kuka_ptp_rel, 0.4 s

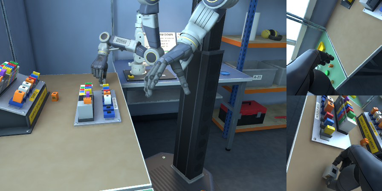R joints 10 -5 48 101 41 -102 -94, 277 -350 830, 0 0 -100, 74 67 0, 16, tips 15 25 125, 15 70 126, 6 43 74, -10 40 66, -21 40 59. L joints -81 30 116 142 0 -93 -77, 341 279 1003, 15 36 -92, -92 38 0, 96, tips 15 12 123, 21 -106 124, 4 -106 125, -13 -107 122, -28 -104 102. Torso joints 658. Base. Camera 727 716 1244, -52 -75 -40, -83 56 3

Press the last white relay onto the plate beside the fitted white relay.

R: PTP_REL {A1 0.02, A2 -0.04, A3 -0.04, A4 -0.14, A5 0.01, A6 0.14, A7 -0.10}
R: GRIP(0.0)
R: SET_thumb({thumb_x 1.6, thumb_y 14.7, thumb_z -4.2})
R: SET_index({index_x 2.0, index_y -16.4, index_z -4.0})
R: SET_middle({middle_x 0.0, middle_y 0.4, middle_z -2.2})
R: SET_ring({ring_x 0.0, ring_y 0.5, ring_z -1.0})
R: SET_little({little_x 0.7, little_y -0.1, little_z -1.0})
